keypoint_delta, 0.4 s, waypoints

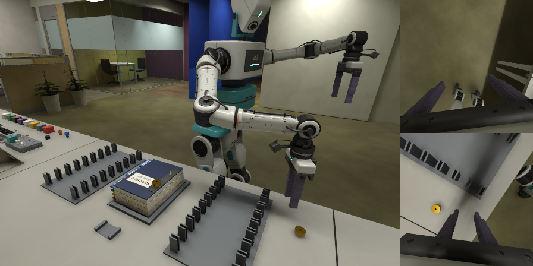R 312 464 565, 0 100 0, 12 0 99, 46. L 686 211 1000, 0 100 0, -14 0 -99, 128. Base. Camera 512, 0 38 93, 100 -1 0

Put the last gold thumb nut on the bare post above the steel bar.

R492500400501500502501500502 B500500500
